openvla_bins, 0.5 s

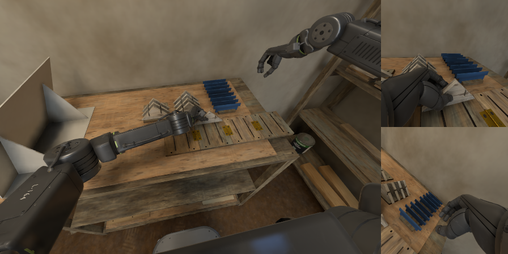R 275 -206 543, -16 60 78, -33 -78 54, 17, tips 13 25 105, 20 54 106, 5 54 106, -9 34 56, -18 32 50. L 67 -41 650, 70 29 65, 23 77 -59, 4, tips 16 -31 103, 21 -48 105, 5 -48 105, -9 -36 47, -19 -35 43. Base. Head -11 50. Camera 526, 0 -64 -77

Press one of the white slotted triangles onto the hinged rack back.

128 128 128 128 128 128 54 128 128 128 128 128 128 128 128 128 128 128 128 128 128 128 128 127 128 128 128 128 38 127 151 139 131 113 133 128 114 134 128 128 128 128 128 128 128 128 128 128 128
